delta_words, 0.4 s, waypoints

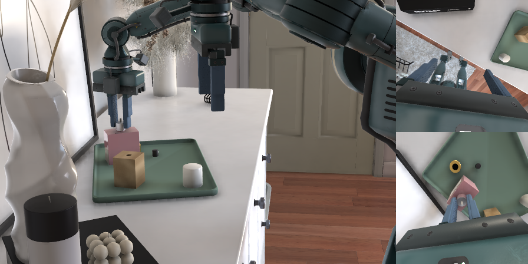R -185 407 1471, -1 100 2, 93 1 -37, 23. L 17 250 1061, 0 100 0, -16 0 99, 110. Base. Camera 1467, 0 28 96, 100 2 0

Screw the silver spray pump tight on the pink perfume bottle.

R tipaway 0 open 14 L right 0 B500500500
